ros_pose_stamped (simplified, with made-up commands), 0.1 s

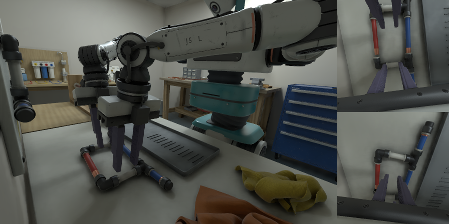R 540 -99 55, 1 28 -96, -100 5 1, 26. L 547 30 53, 4 -13 -99, -100 -1 -4, 35. Base. Camera 715 339 282, -68 -68 -27, -72 69 5
right_pose: {position: {x: 0.5400, y: -0.0987, z: 0.0547}, orientation: {x: -0.681, y: 0.718, z: 0.099, w: 0.100}}
right_gripper: {position: 0.0264}
left_pose: {position: {x: 0.5472, y: 0.0301, z: 0.0525}, orientation: {x: 0.707, y: -0.703, z: 0.062, w: 0.031}}
left_gripper: {position: 0.0353}
base: {forward: 0.0000, left: 0.0000, turn_left: 0.000}

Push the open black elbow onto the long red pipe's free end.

right_pose: {position: {x: 0.5794, y: -0.1037, z: 0.0536}, orientation: {x: -0.687, y: 0.707, z: 0.116, w: 0.119}}
left_pose: {position: {x: 0.5879, y: 0.0119, z: 0.0548}, orientation: {x: 0.702, y: -0.702, z: 0.108, w: 0.054}}
base: {forward: -0.0001, left: 0.0000, turn_left: 0.000}
